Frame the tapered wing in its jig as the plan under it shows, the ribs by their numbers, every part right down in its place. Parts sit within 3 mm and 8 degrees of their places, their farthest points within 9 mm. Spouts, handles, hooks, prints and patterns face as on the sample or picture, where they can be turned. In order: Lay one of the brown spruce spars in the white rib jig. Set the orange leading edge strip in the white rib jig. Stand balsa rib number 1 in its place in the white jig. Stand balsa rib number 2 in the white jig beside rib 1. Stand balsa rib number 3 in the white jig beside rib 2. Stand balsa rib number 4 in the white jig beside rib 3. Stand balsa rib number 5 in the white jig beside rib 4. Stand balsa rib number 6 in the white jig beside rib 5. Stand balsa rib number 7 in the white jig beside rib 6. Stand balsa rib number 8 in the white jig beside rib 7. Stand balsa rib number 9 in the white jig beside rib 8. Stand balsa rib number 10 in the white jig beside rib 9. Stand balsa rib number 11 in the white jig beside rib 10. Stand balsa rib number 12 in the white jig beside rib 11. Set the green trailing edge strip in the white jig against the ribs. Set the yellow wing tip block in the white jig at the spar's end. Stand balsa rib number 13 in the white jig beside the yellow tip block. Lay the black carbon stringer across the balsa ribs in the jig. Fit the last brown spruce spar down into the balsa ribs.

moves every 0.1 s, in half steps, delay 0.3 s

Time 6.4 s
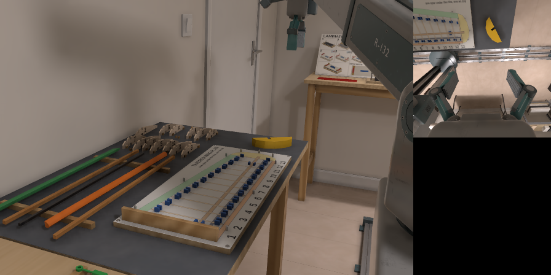C517 R561523538500600500538500593096e563473514

hold
R489506491
R472516480500502500500
R447530462500510500500
R423542444500522500500
R406550432500532500500
R398556423500542500500
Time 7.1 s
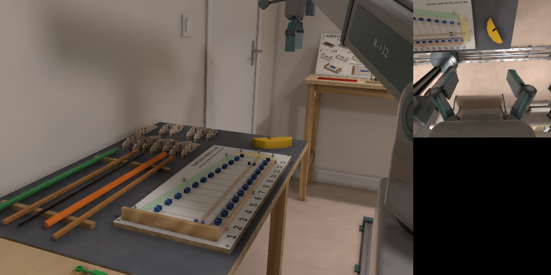C517 R558524535500600500539500592096e560475512

R395558423500548500500
R394558422500552500460
R395556423500552500460
R395556423500552500460
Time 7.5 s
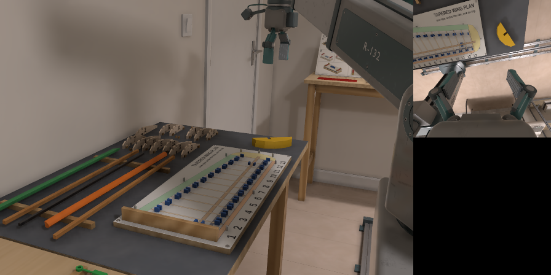C517 R542533524500600500557500582096e547483501

R395558423499552501500
R397558422500552503460
R397558422500554503460
R395558420501554501461
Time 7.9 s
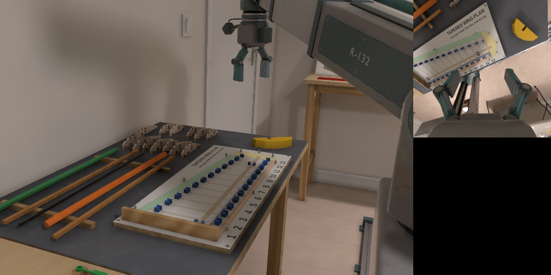C517 R526542512501600500578499563077e533491489

R394558422500554500500
R394558422500552500500
R395558423499552501500
R395556423499552501500
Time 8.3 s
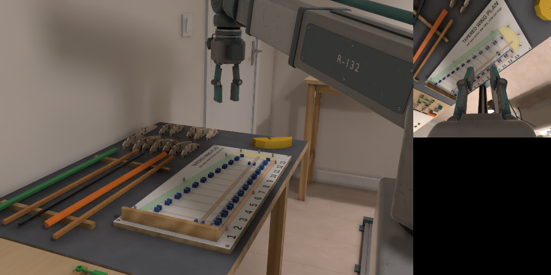C517 R509551500500600500592499538023e520499477

R395558423499554501500
R394558422500554500500
R394558422501554501500
R395558423501552501500
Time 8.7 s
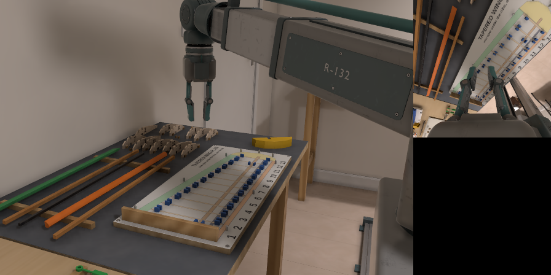C517 R493560488501600500599500511024e506507467

R395558423500552503500
R394560422499548501500
R397566425499540501500
R404574429499528501500
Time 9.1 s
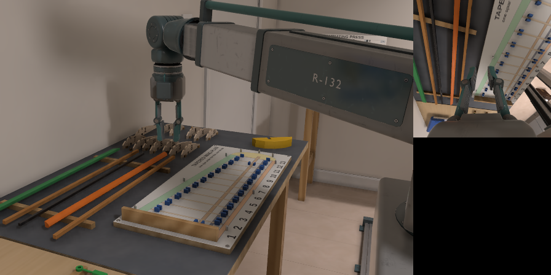C517 R476570476500600501598500482024e492514456

R426576444500518500500
R455570465
R479552484
R494530494
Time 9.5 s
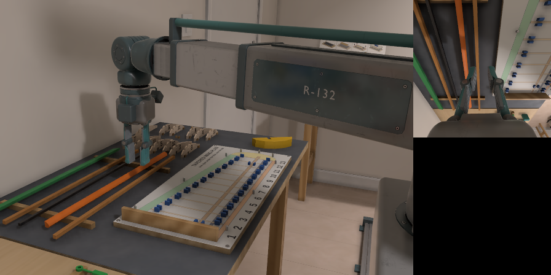C517 R461581464500600500593500464024e479524447

hold
hold
hold
R500502500
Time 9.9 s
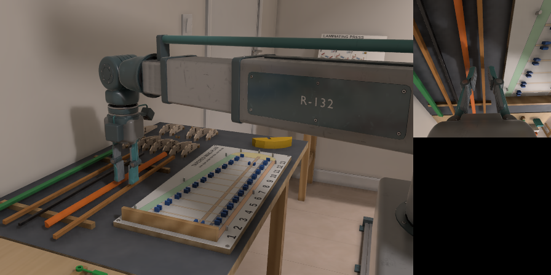C517 R458587462501600500593500462024e476529445

R500510500499500501500
R500518500
R501522499
R501522499
hold
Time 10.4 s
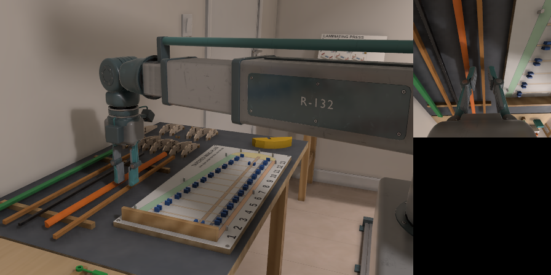C517 R458589462500600500593500462024e477530446

hold
hold
R500502500501500501476
hold
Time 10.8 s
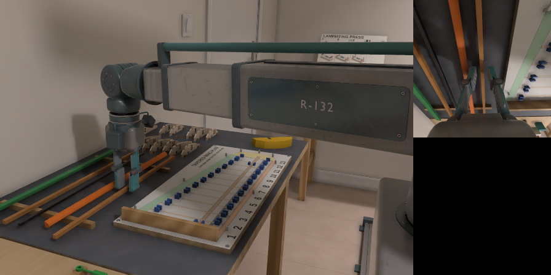C517 R458591462500600500593500462024e477533446

R500500500
hold
hold
hold
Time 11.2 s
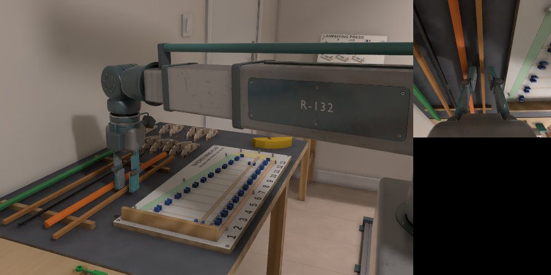C517 R458591462499600500593501462017e477533445

hold
hold
R500496500
R500480500
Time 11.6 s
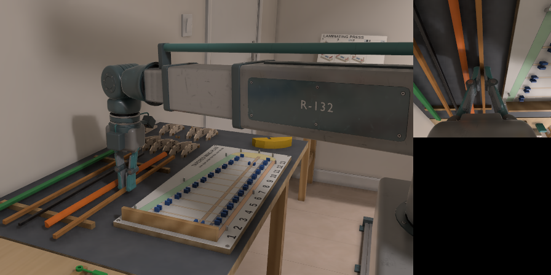C517 R458591462499600500593501462007e477533445

R504458501
R525436503
R551424507
R585434510
R610454516
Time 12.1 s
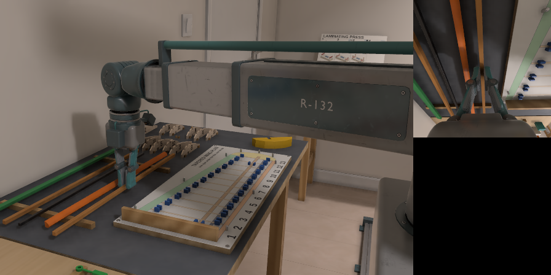C517 R459588462499600500593501462007e478528445

R627476516
R634488518
R637496518
R640498518
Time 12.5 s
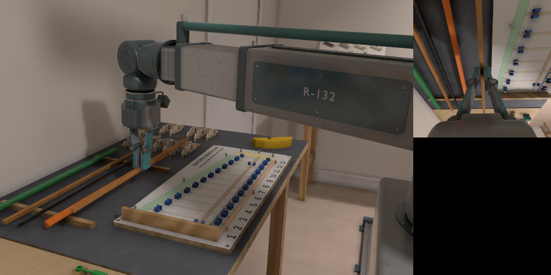C517 R472578464499600500593501462007e492521446

R640502518
R638502516
R633510516
R620518515
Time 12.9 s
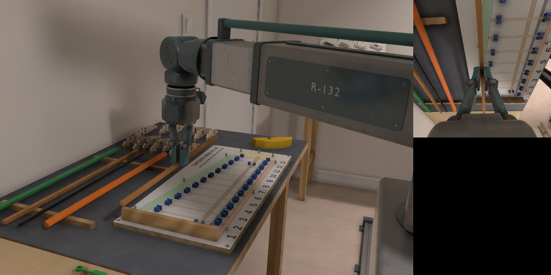C517 R493577467499600500593501462007e511521447

R586530511
R548536506
R518528502
hold
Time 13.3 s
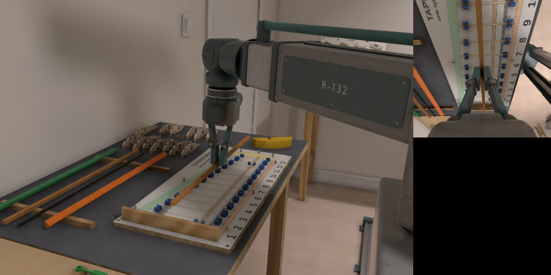C517 R514579469499600500593501462007e528523448

R500506500
hold
hold
hold
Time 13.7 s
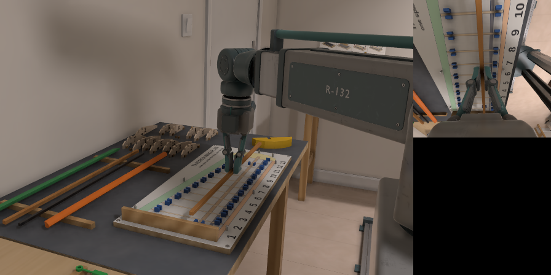C517 R517583470499600500593501462007e529526448

R500514500
R500526500499500499500
R499536499
R500536497
R499530496
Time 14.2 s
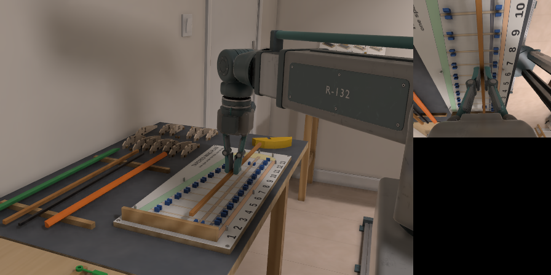C517 R517584470499600500593501462007e529527448

R500524497
R499518499
R499514499500500500510
hold
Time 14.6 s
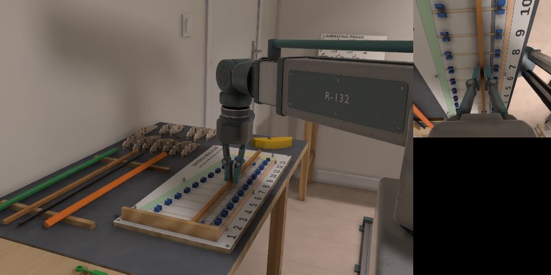C517 R517589469500600500593500462007e529531448

hold
hold
hold
hold
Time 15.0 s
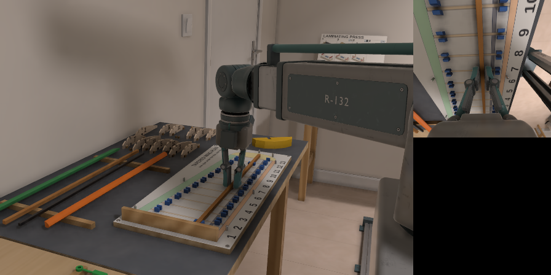C517 R517591469500600500593500462017e529533447

R500480500500500500509
R493458501499500501500
R467438504493500504500
R436434506486500505500
R401446510479500510500
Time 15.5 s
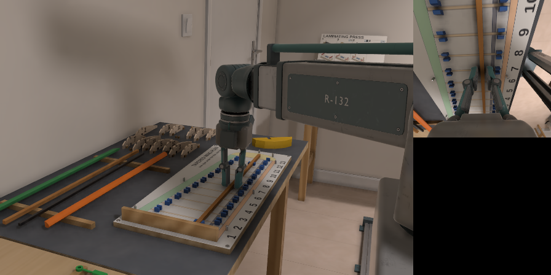C517 R517589469500600499593500462017e529531448

R378466512474502511500
R365482513470502512500
R361492515470502512500
R358496515469502514500
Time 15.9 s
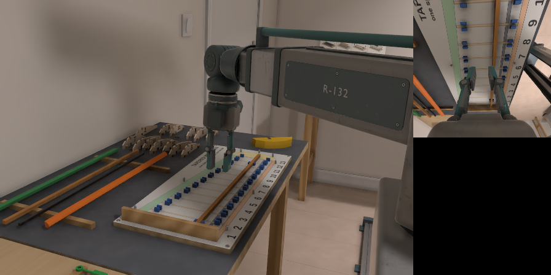C517 R504580470496599490593500462026e519524454

R358498515469502514500
R358500515469502514500
R360502513470502512500
R364510515477502511500
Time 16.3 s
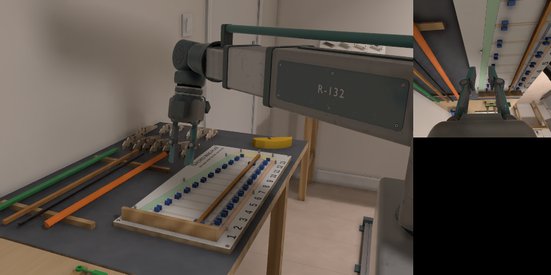C517 R482579473489596474592500461026e503524467

R377518513483500508500
R412530510
R452538505
R482532501
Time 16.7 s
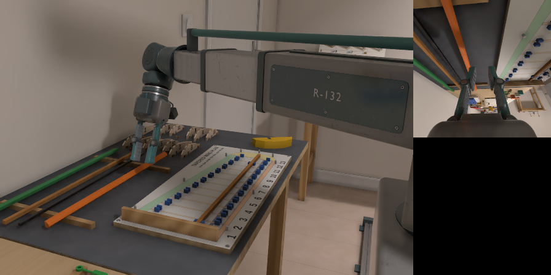C517 R461580475484591461592500460026e485528477

hold
hold
hold
hold
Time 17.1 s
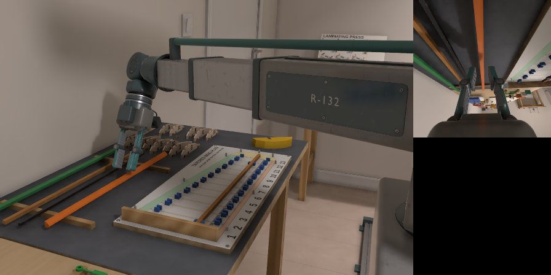C517 R455585476483590459592500461026e480533479

R500512500
R500522500500502500500
R500530500
R501528499
hold
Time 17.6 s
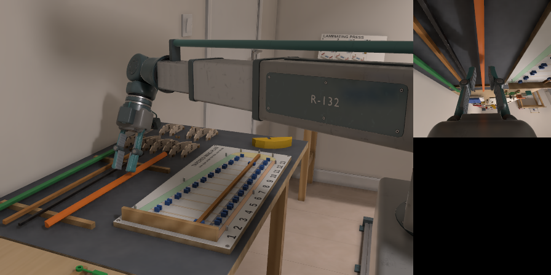C517 R455586476482590460592500460026e480534479

hold
hold
R500502500500500500474
hold
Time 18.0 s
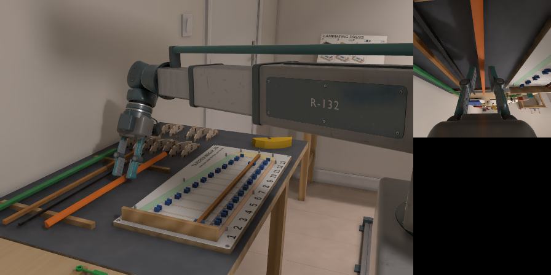C517 R455590475482590460592500460026e480537479

hold
hold
hold
hold
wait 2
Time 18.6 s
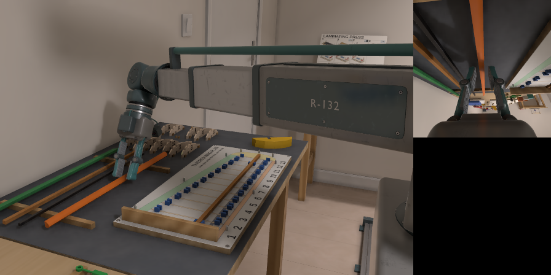C517 R455590475482590460592500460026e480537479

hold
hold
R499496501
R501478501
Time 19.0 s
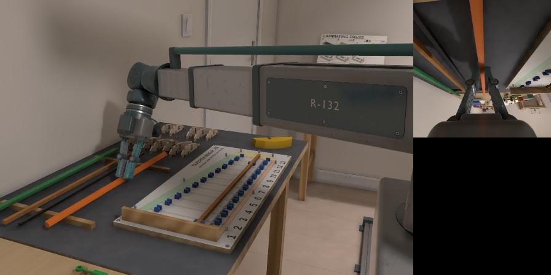C517 R455590475482590460592500460008e480537479

R506456500
R528432498
R557422495
R593434493500498500500
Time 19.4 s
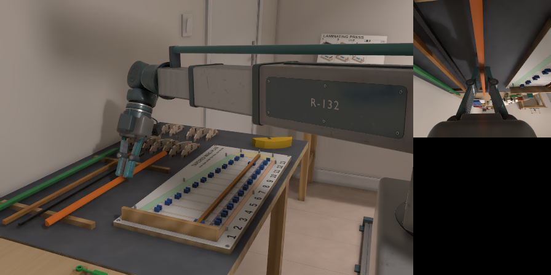C517 R455588476482590460592500460008e480535479

R619456491
R636478488
R643490490500498500500
R646496490
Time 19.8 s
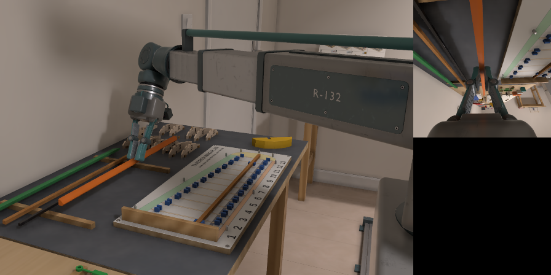C517 R467577475482590460592500460008e491526477

R646500490
R644500488499498499500
R644502488
R646502487
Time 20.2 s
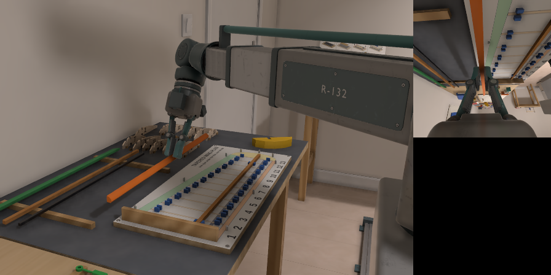C517 R489576473482590460592501461008e512525474

R646504490501498499500
R642508488
R632516490
R595528492
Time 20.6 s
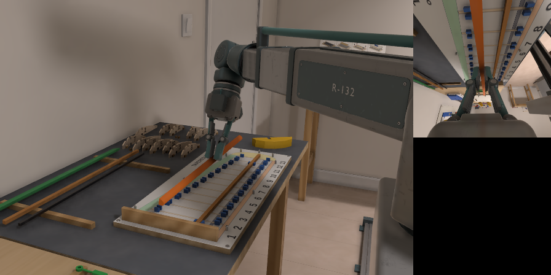C517 R512576471482590459592501461008e532525471

R552536497499498499500
R521530499
R506520500
hold
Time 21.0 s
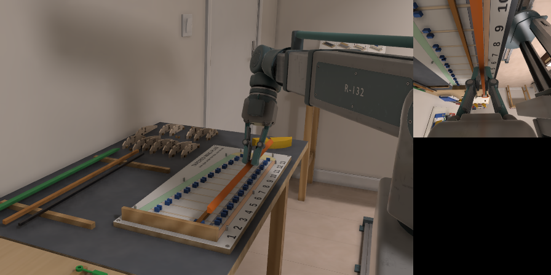C517 R529580470483590459592501462008e546528469

hold
hold
R499514501
R499526499500502500500
